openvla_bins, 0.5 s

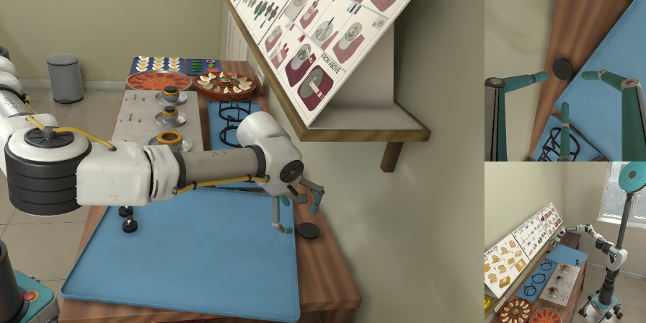R 129 125 938, 32 58 75, -95 22 23, 68, tips 0 -41 199, 35 20 200, -35 20 200. Base. Camera 665, 8 -85 -53

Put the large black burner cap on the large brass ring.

130 127 129 128 128 128 100 128 128 128 128 128 128 128 128 128 128 128 128
